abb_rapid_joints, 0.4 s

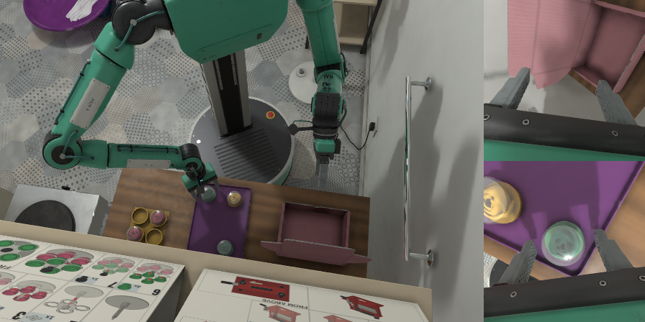R joints 47 55 -103 117 21 -59 -100, 395 -243 36, 30 4 -95, 13 -99 0, 76. L joints 16 10 -24 125 14 -86 97, 573 86 315, 67 -32 -67, -60 29 -74, 86. Torso joints 805. Base. Camera 870 -200 1380, -37 8 -92, 36 93 -6
T_ROB_R: MoveAbsJ [47.0,54.7,-102.7,117.5,21.4,-59.0,-99.9], vmax, fine, tool0;
T_ROB_R: g_MoveTo 75.9;
T_ROB_L: MoveAbsJ [16.5,9.9,-23.6,124.7,13.5,-86.4,97.4], vmax, fine, tool0;
T_ROB_L: g_MoveTo 86.0;
Set_torso [804.6];
Set_base [0.0,0.0,0.0];

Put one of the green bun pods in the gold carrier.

T_ROB_R: MoveAbsJ [46.9,54.7,-102.7,117.3,21.4,-58.9,-99.9], vmax, fine, tool0;
T_ROB_R: g_MoveTo 46.9;
